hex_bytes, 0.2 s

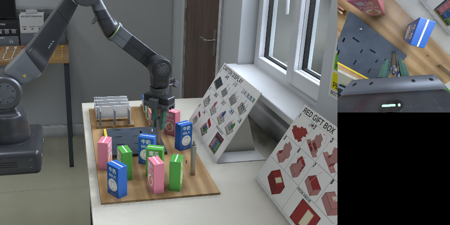R -23 665 1639, 0 100 0, 82 0 -58, 25. Base. Camera 1575, 1 35 94, 100 -2 0

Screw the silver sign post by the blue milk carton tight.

7FC7FE8028047FE24EC5A800800800
